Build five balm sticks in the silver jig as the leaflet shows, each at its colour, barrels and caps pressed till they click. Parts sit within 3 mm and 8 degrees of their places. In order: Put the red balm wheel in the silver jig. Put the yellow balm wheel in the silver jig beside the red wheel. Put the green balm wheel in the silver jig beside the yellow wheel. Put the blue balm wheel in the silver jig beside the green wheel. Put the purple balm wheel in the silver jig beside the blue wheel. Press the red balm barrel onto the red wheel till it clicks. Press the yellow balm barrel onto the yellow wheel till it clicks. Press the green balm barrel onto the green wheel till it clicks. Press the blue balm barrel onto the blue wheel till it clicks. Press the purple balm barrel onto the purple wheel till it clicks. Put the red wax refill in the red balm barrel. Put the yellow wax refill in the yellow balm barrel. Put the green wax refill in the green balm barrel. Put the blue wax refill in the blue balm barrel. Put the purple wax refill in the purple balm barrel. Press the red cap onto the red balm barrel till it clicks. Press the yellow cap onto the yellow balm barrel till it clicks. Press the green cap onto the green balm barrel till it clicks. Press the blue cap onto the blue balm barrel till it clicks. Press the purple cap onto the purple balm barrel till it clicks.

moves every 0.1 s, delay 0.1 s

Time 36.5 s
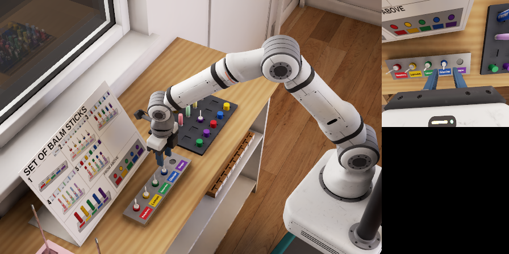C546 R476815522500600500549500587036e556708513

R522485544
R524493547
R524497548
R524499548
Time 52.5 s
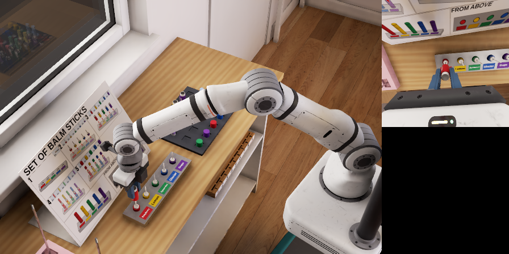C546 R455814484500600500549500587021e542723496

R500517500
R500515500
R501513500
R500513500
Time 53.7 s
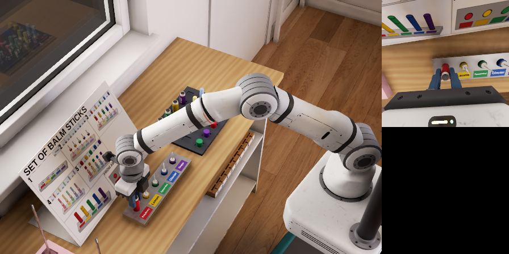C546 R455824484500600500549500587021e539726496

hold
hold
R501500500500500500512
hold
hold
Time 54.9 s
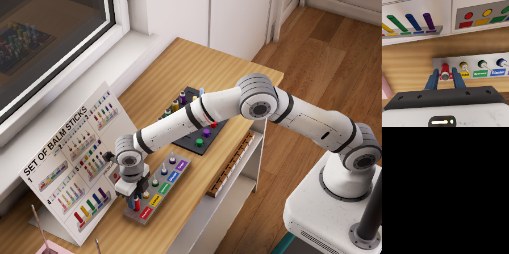C546 R455824484500600500549500587033e539726496

R500462501
R501455506
R505457521
R510468537
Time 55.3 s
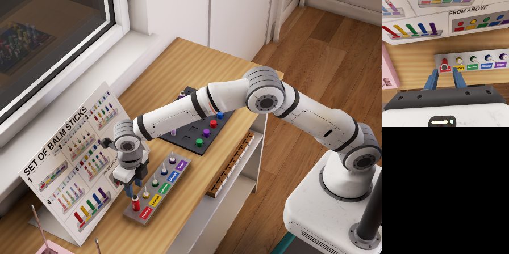C546 R455808486500600500549500587036e543721497

R514482549
R514492553
R515500555
R515503555
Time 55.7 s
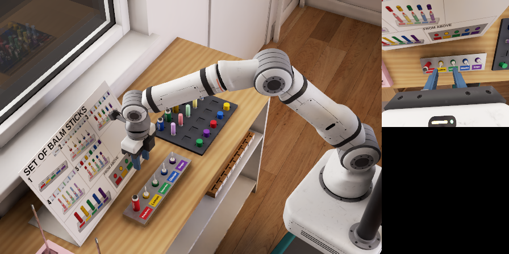C546 R461801506500600500549500587036e549714505

R515504555
R514504555
R515504555501500499500
R515505555
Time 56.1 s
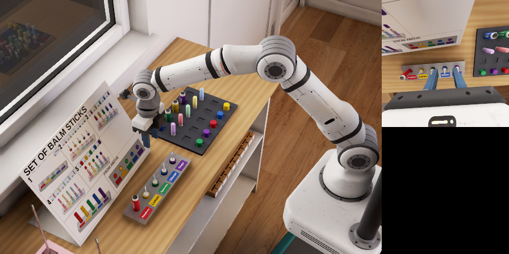C546 R466803530500600500549500587036e552712515

R515504555
R514504555
R514505555
R514505555
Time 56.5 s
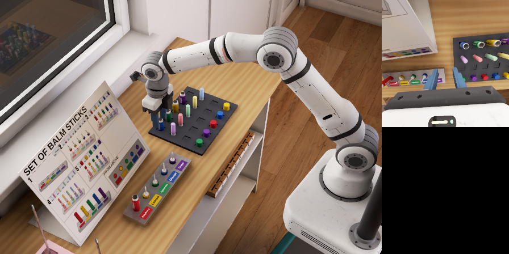C546 R472805553501600500549499587036e554712526

R515505555
R515505555
R514508554
R514511552
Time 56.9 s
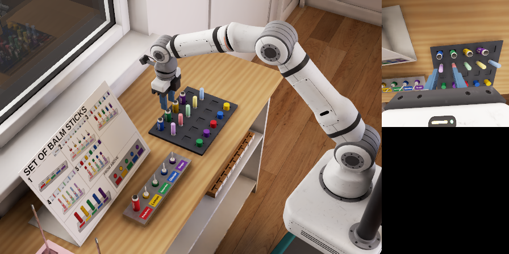C546 R478807577501600500549499587036e555715537

R512516546
R510521537
R505525521
R502524507
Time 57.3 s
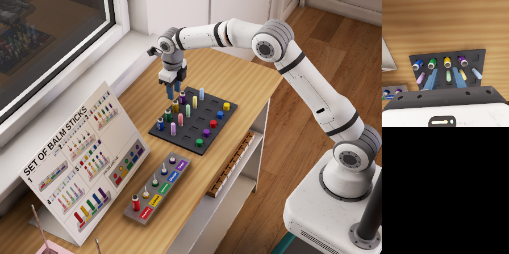C546 R482815594501600500549499587036e555721547

R501517500
R501510500
R500504500
hold
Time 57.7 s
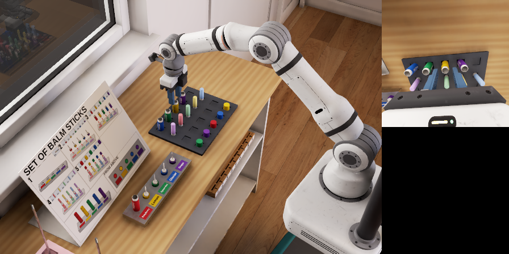C546 R483821595501600500549499587036e553724549

hold
hold
R501505499
R501511499
R501515499
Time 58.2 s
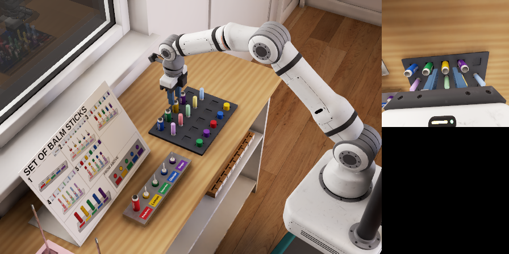C546 R482822595501600501549499587036e553724549

R500515500
R500513500
R500510500
hold
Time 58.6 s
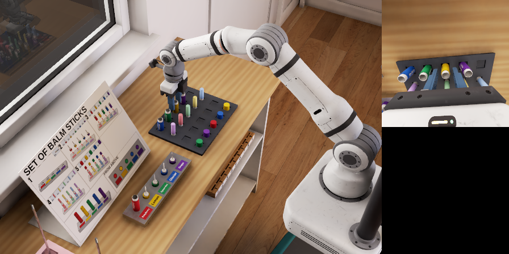C546 R482828595501600501549499587036e551726550

hold
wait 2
R501500500500500500464
hold
hold
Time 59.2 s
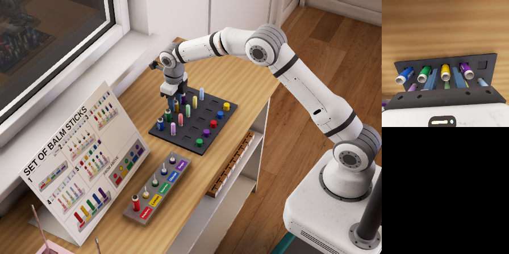C546 R483829595501600501549499587036e551727550

hold
hold
hold
hold
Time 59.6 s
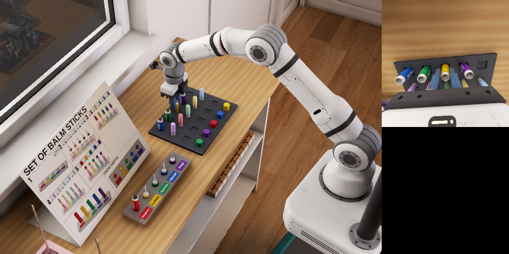C546 R483829595501600501549499587021e551727550

hold
R500490500
R499479498
R498466493
R497461485
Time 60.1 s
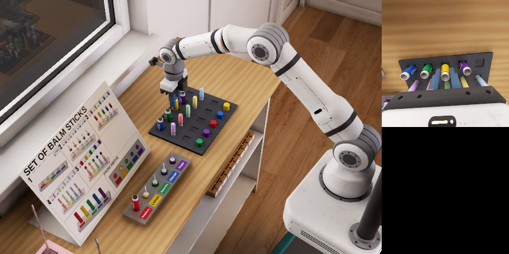C546 R482824594501600501549499587021e552725549

R494464471
R491472459
R489481451
R488486449
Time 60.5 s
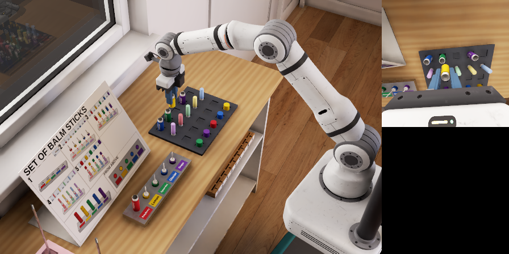C546 R480810581501600501549499587021e555717542

R488491448
R488492447
R489494447
R489493447
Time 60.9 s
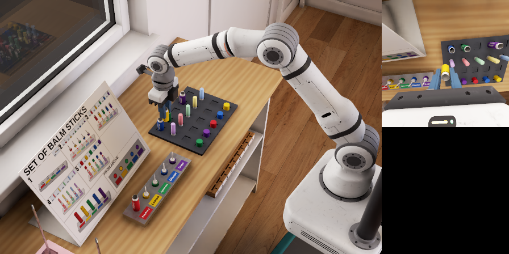C546 R475806559501600501549499587021e555712531

R488494448
R488493448499500501500
R488493448
R488493447
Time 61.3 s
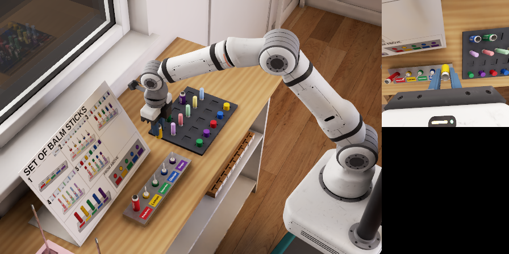C546 R470804537500600500549499587021e555710521

R488494447
R488495447
R488497448
R488500449
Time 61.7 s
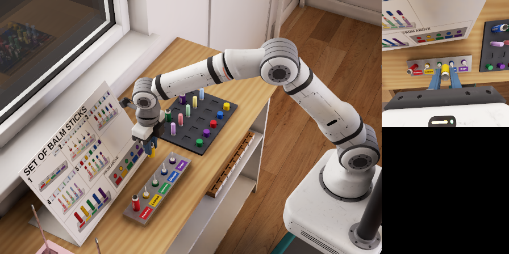C546 R466801514500600500549500587021e553710511

R489507454
R492515463
R495521478
R499523492
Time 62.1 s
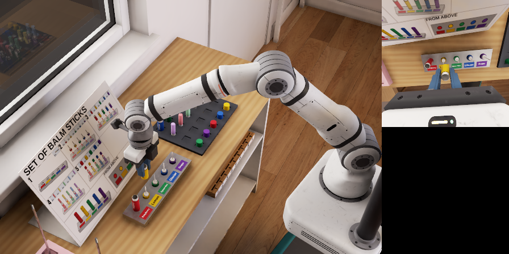C546 R462805496500600500549500587021e549714503

R500518500
R500511501
R500505500
hold
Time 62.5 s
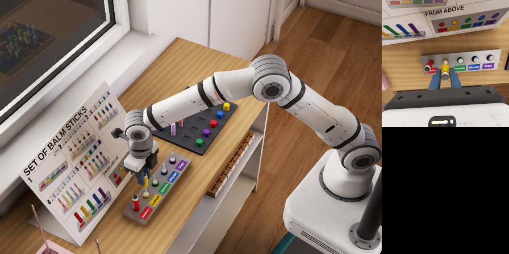C546 R462812496500600500549500587021e547716502

hold
hold
R501506500
R501514500
R500518500
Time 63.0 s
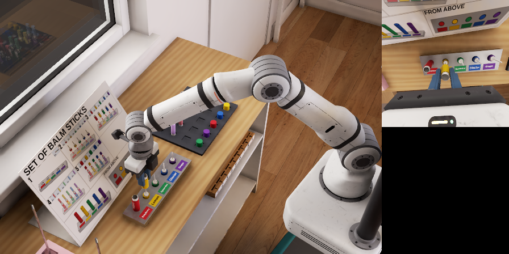C546 R462814496500600500549500587021e547716502

R500516500
R500514500
R501514500
R500514500
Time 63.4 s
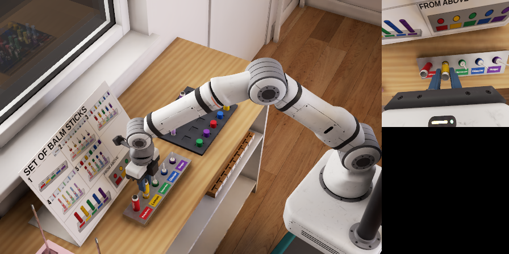C546 R462820496500600500549500587021e544719501

R501515500
R500516500
R501514500
hold
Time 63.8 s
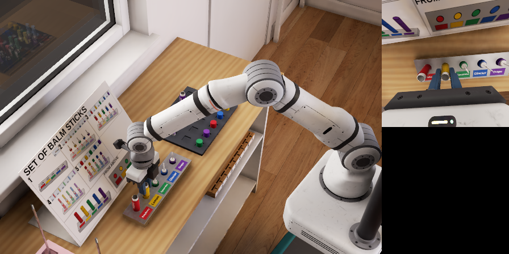C546 R462824496500600500549500587021e543720501

hold
R500505500
R500502500
R500501500
hold
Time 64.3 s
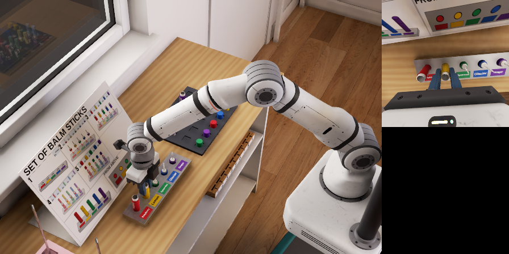C546 R462824496500600500549500587021e543720501

hold
R501501500500500500512
hold
hold
hold
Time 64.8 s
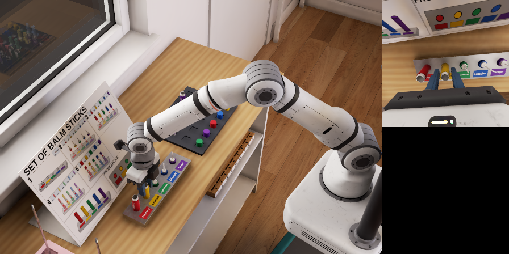C546 R462824496500600500549500587032e543720501

hold
hold
R500490500500500500503
R500478501
R500463502
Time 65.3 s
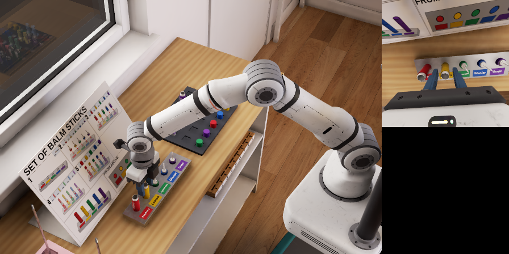C546 R462822496500600500549500587036e543720501

R501456507
R504460522
R507470539
R508484550
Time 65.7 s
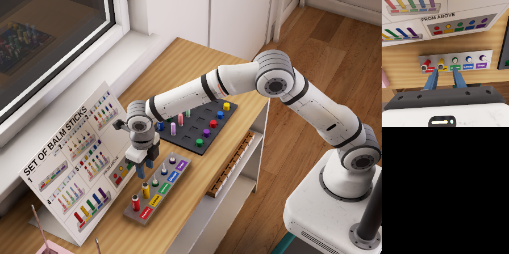C546 R463806502500600500549500587036e549714504

R509494554
R510500555
R510503555
R510504555501500499500
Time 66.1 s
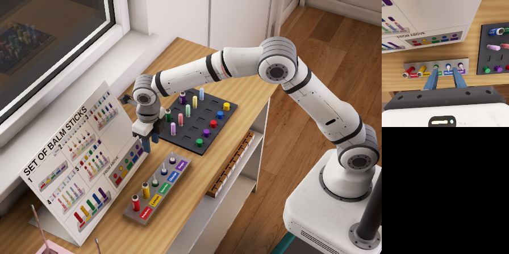C546 R466803525500600500549500587036e553711513

R510505555
R510505555
R510505555500500500500
R510505554
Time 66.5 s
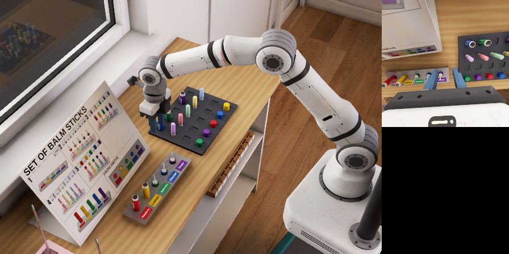C546 R470805548501600500549499587036e553712524

R510505554
R510508554
R509511553
R508517545
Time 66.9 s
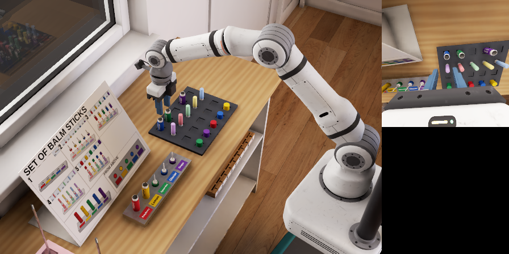C546 R474808571501600500549500587036e553716534

R506522535
R504525519
R501523507
R500516500
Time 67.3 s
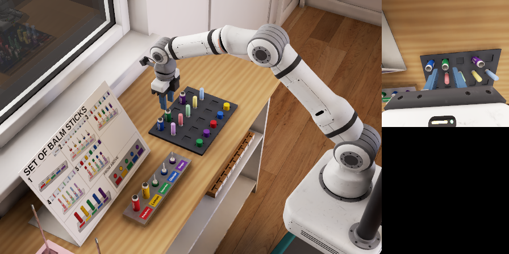C546 R476818584501600500549500587036e551722543

R500509499
R501504500
R500501500
R500500500
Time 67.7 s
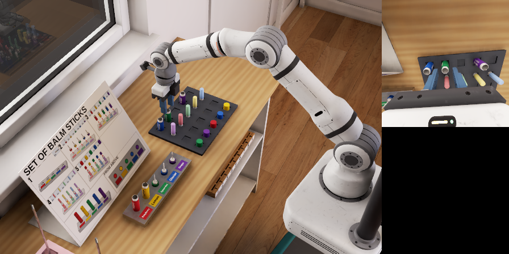C546 R476821584501600500549499587036e550724544

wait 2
R500505499
R501511499
R501515499
R501515500
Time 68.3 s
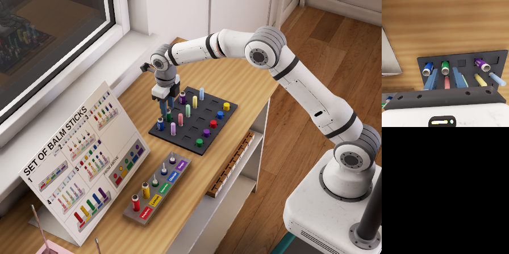C546 R476823583501600500549499587036e549724544

R500513500
R500510500
hold
R501501500
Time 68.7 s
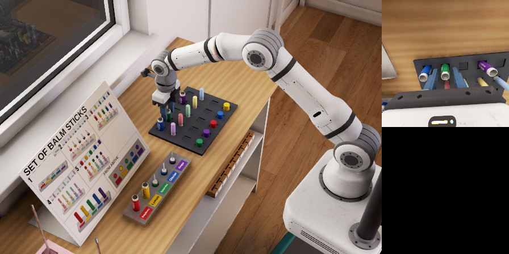C546 R476829583501600500549499587036e548727545

hold
hold
R500499500500500500464
hold
hold
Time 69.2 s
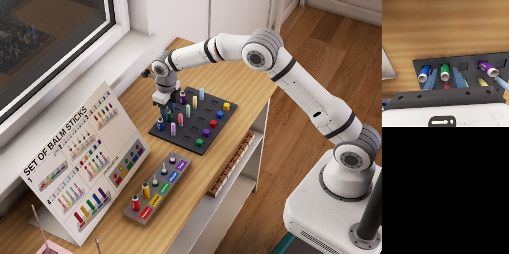C546 R476829583501600500549499587036e548727545

hold
hold
hold
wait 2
R500491500
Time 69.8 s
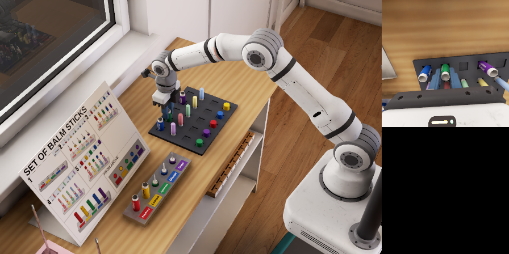C546 R476829583501600500549499587021e548726545

R500480498
R499468492
R498463483
R496465470
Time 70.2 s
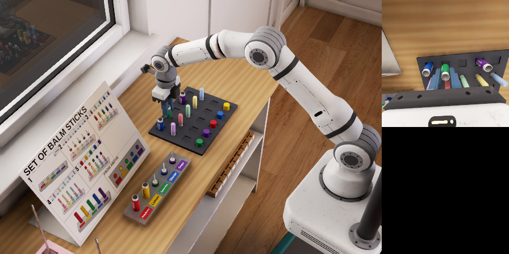C546 R476822582501600500549499587021e550723543

R495471459
R494479452
R494484450
R494488449
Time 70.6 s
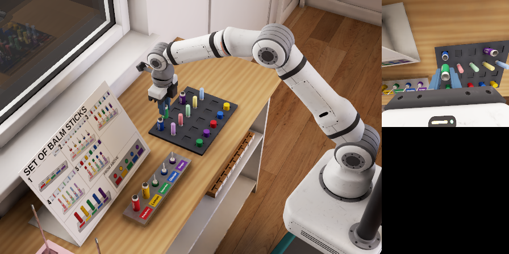C546 R474809567501600501549499587021e553715534

R494489448
R494490448
R494491448
R494491448499500501500
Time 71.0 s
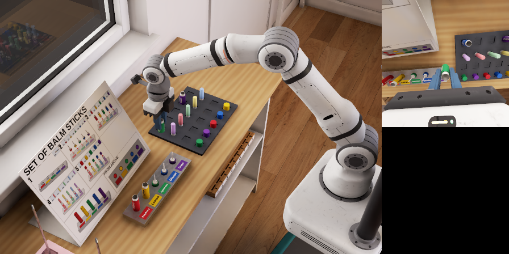C546 R472805545501600501549499587021e555711523

R494492448
R493494448
R493497449500500500500
R494505455
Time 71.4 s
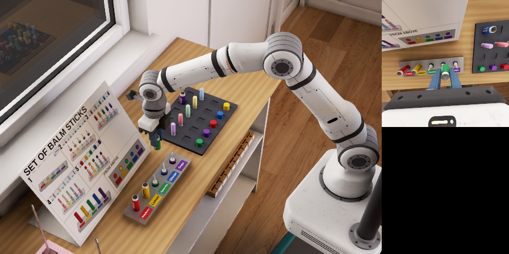C546 R470802523500600500549500587021e556708513

R496513464
R498520480
R499522493
R500517499
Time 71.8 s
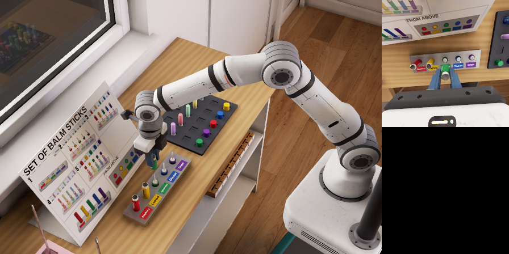C546 R468806508500600500549500587021e553710507

R500511500
R501505500
hold
hold
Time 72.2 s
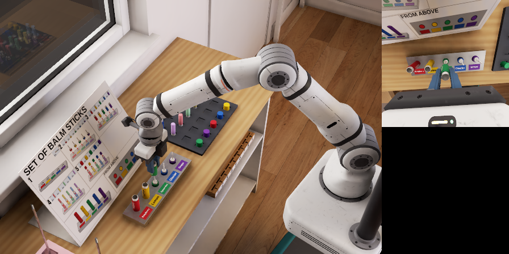C546 R468812507500600500549500587021e551712507

hold
R500507501
R500514501
R500518500
R500516500
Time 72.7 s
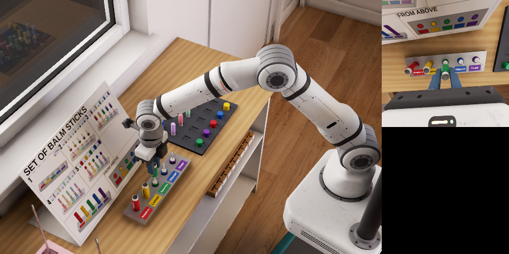C546 R468815508500600500549500587021e550713507

R501514500
R501513500
R500514500
R501515500
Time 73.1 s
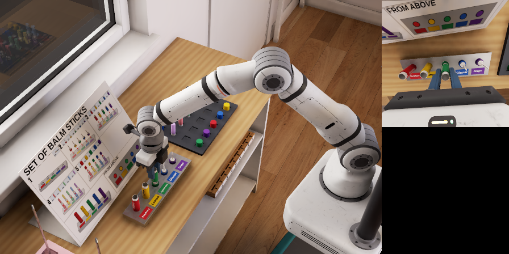C546 R468820508500600500549500587021e548714507

R500517500
R500514500
hold
hold
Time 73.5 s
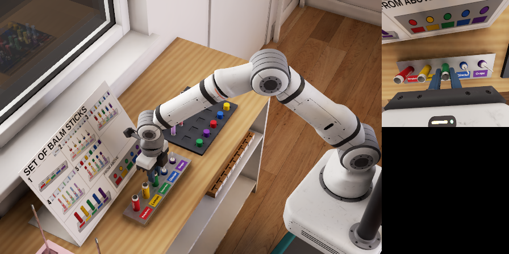C546 R468824508500600500549500587021e547716507

R501504500
R501501500
R501500500
hold
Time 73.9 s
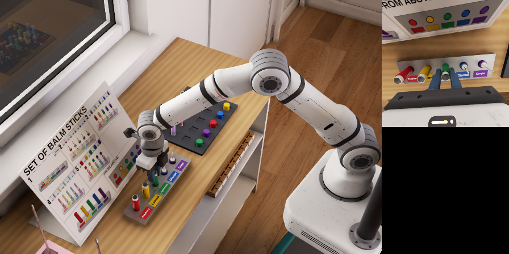C546 R468824508500600500549500587021e547716507

hold
R500500500500500500512
hold
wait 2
R500500500
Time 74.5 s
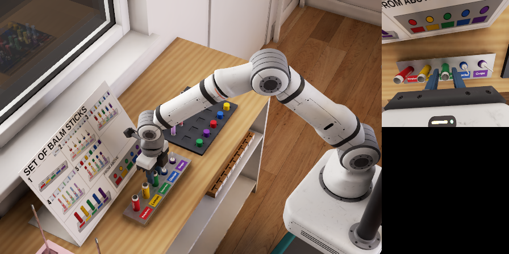C546 R468824508500600500549500587033e547716507

hold
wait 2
R500490500500500500503
R500478500
R500463502
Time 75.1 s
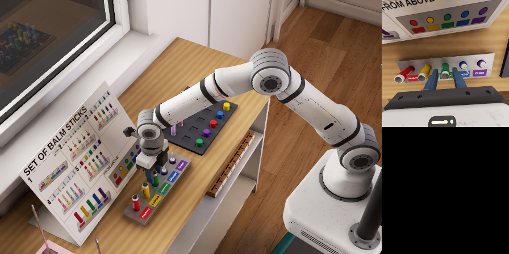C546 R468821508500600500549500587036e548715507

R500456507
R501461523
R502472539500500499500
R502486551
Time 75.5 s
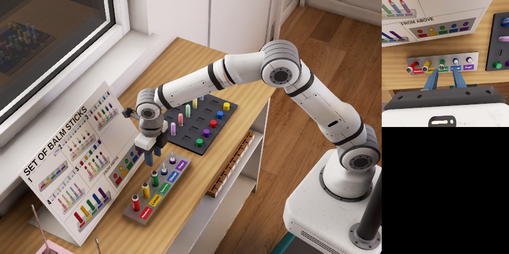C546 R468805514500600500549500587036e553710509

R502496555
R502503556
R502505555
R502507555500500499500
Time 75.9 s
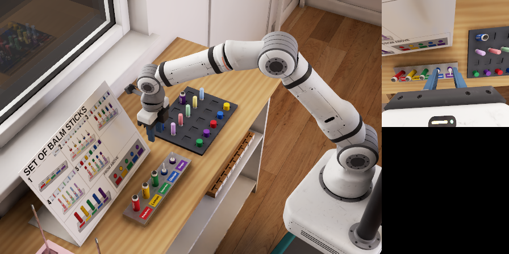C546 R469804537501600500549500587036e554711519

R503508555
R502511555
R502514552
R502519544
